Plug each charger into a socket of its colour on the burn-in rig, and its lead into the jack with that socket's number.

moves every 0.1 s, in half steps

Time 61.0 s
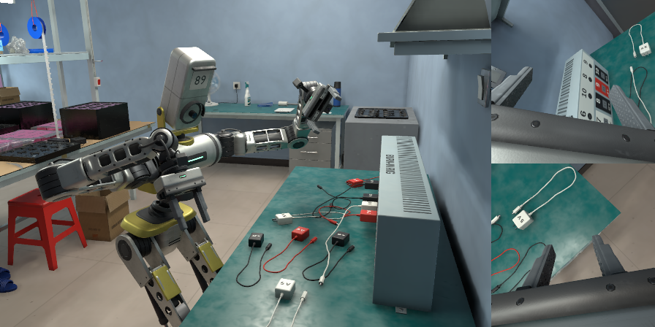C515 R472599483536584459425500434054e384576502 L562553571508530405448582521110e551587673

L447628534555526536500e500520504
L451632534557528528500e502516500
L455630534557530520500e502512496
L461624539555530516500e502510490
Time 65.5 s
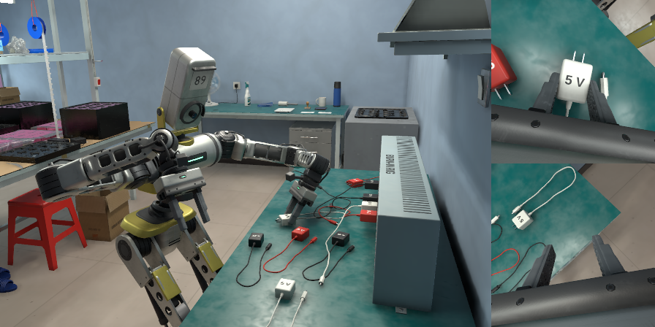C515 R472599483536584459425500434054e384577502 L536642592452587487474500597039e550607668

L545442534500484500500
L558440550500468500500
L570446563500450500500
L574454567500434500500
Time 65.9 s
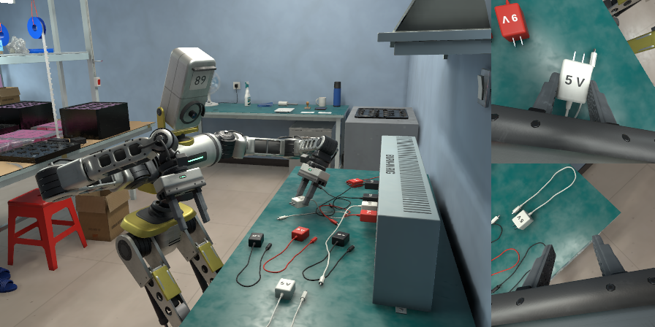C515 R472599483536584459425500434054e384577502 L547631601456587476453500588039e548602680

L575464569500422500500
L575472569500416500500
L575478569500412500500
L573482569500412500500
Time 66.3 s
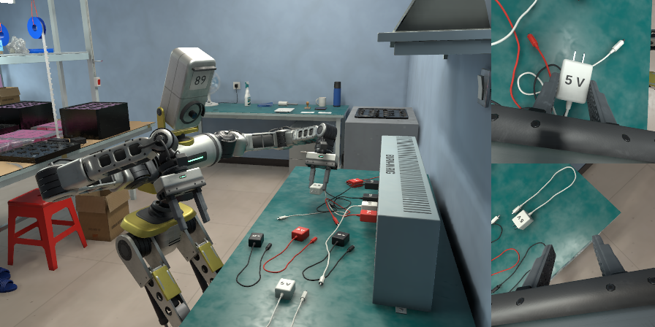C515 R472599483536584459425500434054e384577502 L566624618482587453407500536039e539596700

L571486569500414500500
L571490571500414500500
L573494573500412500500
L575496575500412500500
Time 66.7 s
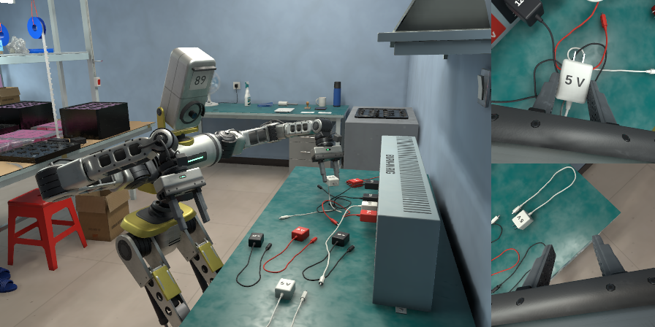C515 R472599483536584459425500434054e384577502 L582622634515587452404500471039e529591713

L575498579500412500500
L577502583500412500500
L579506587500416500500
L581512589500422500500
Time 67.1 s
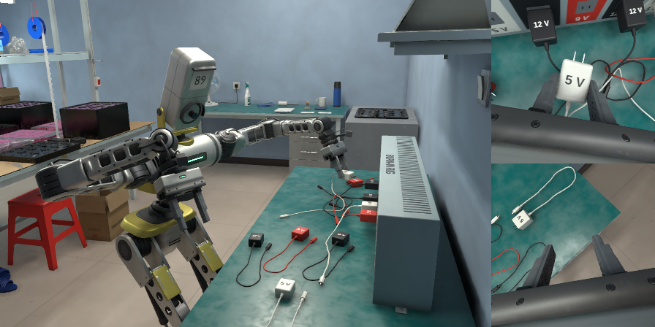C515 R472599483536584459425500434054e384577502 L599623652540587470441500419039e524588717

L581518585502432500500
L579522579502444500500
L574528565500468500500
L564532548
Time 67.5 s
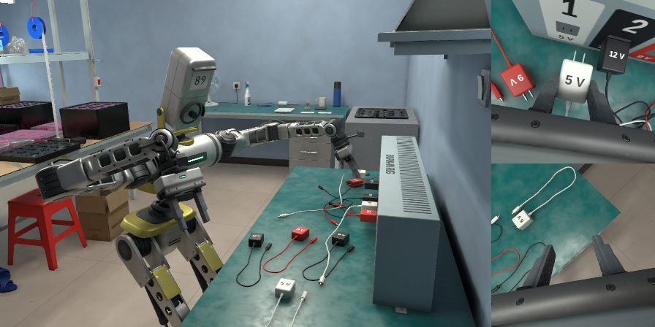C515 R472599483536584459425500434054e384577502 L616628668548587485471500404039e528591714

L553532528
L540528509
L520516499
hold
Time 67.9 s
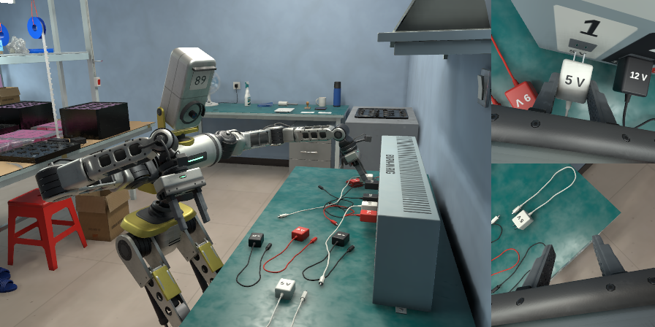C515 R472599483536584459425500434054e384577502 L623633671548587485471500404039e532594710

L500500500
hold
L500500500
L504500496
L510498494
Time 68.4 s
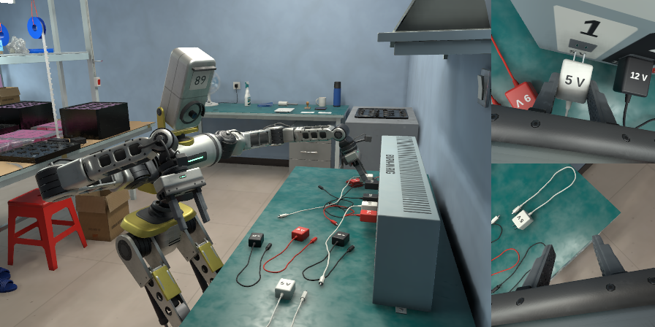C515 R472599483536584459425500434054e384577502 L623633671548587485470500404039e532594709

L514498495
L514500495
L512500496500498500500
L506500496
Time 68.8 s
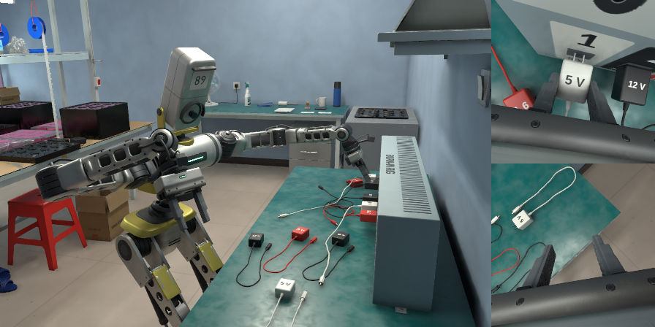C515 R472599483536584459425500434054e384577502 L626633670547587486471500404039e534595707

L504500498
L504500498
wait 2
L510500496
L516500497
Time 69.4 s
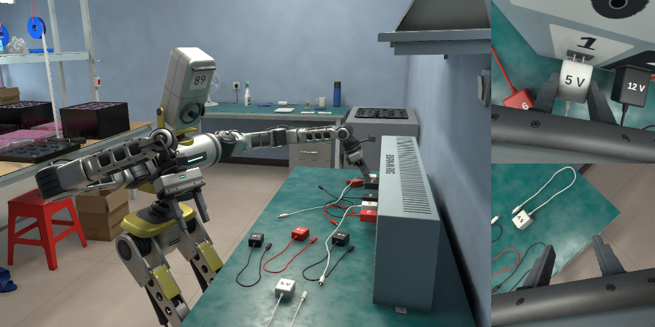C515 R472599483536584459425500434054e384577502 L626633670547587486471500404039e535596706

L522500495
L524500493
L530500491
L536500491
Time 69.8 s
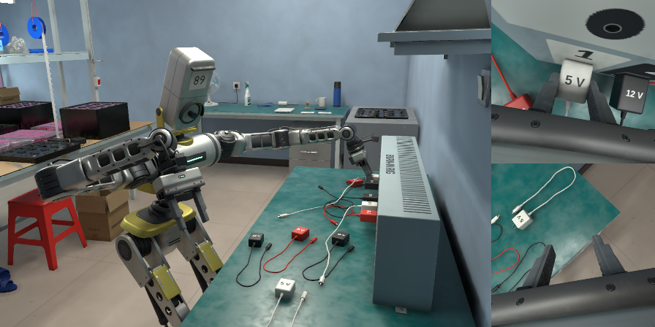C515 R471599483536584459425500434054e384577502 L628633669545588486471500404039e538597702

L530502493
L526502495
L512502498
L498502504
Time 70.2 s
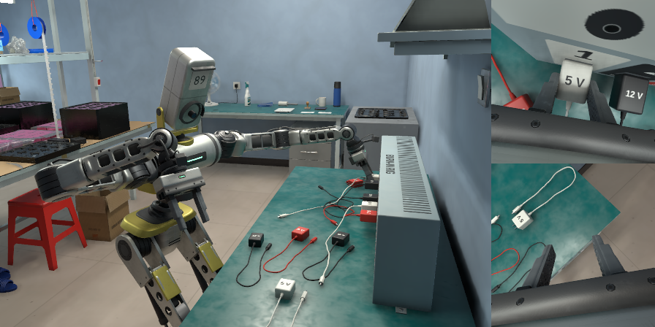C515 R472599483536584459425500434054e384577502 L629633669546588486471500404039e538597702

L496500504
L496500502
hold
R500500500 L496498502
L496498504500500500515
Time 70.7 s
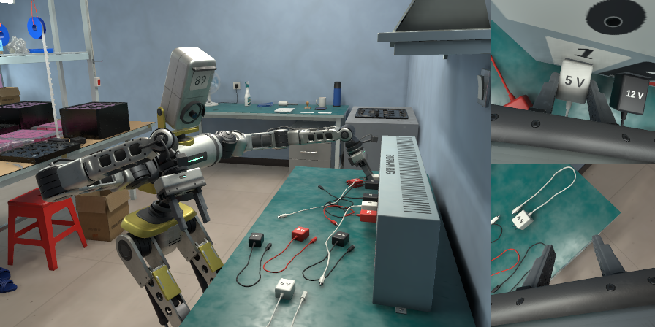C515 R472599483536584459425500434054e384577502 L629633669548587485471500404039e536596704

hold
hold
L500502498
L498498498
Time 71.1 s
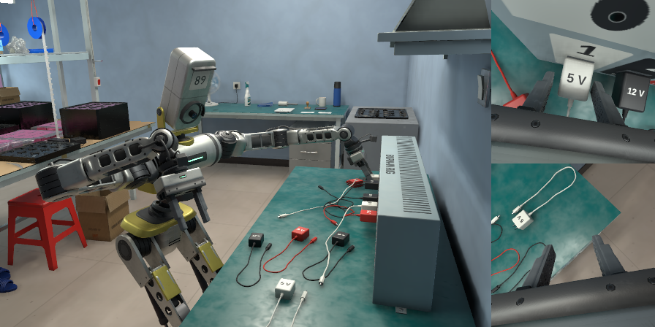C515 R472599483536584459425500434054e384577502 L628633669548587485471500404054e536596705

L486480499
L472460501500502500500
L454444490500512500500
L439436478502526502474
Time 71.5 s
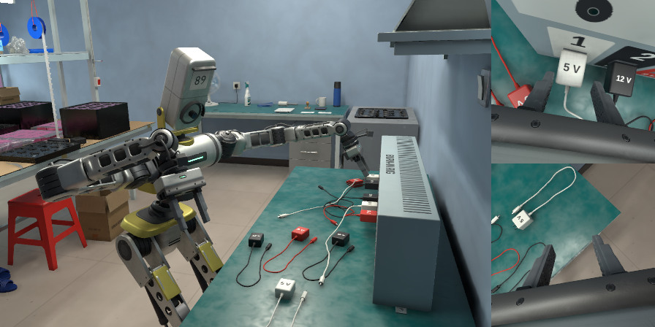C515 R472599483536584459425500434054e384577502 L622625668547587484467500405054e533594708

L425440461502544504500
L418450449502558504500
L412460441502570504500
L410468437502578504500
